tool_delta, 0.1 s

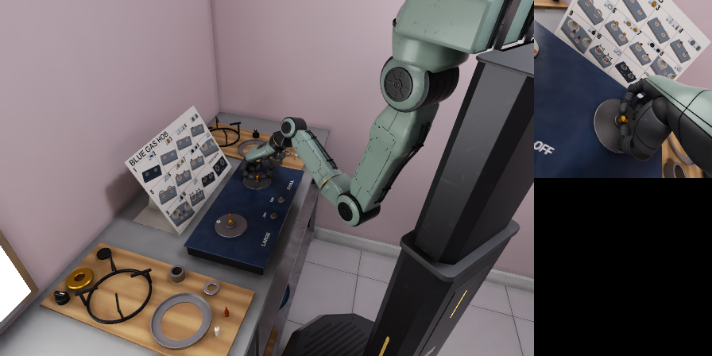R -29 796 1041, 0 100 -1, -95 0 31, 7, tips 15 37 129, 31 73 131, 8 53 91, -14 50 82. Base. Camera 865, 1 61 80, 100 -1 0

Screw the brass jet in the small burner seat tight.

R500500500500500500493t495505500i505494499m500500500r500500500
